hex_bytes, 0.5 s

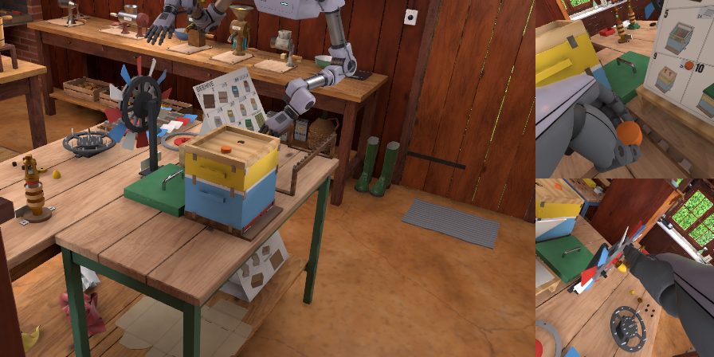R -404 514 2195, -3 99 -10, -25 -10 -96, 28, tips 55 104 74, 30 140 101, 5 154 102, -20 145 97, -44 122 85. L 55 790 1892, -26 94 23, 74 4 67, 28, tips 15 -25 124, 22 -68 125, 5 -68 125, -12 -43 55, -28 -40 51. Base. Camera 962, 4 46 89, 100 -8 0

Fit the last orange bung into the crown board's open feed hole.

800800800800800800B4E8008008008008008008008008008008008008008008008B45E130D84C7FE70EDC1800800800800800800800800800800800800800800800800800800
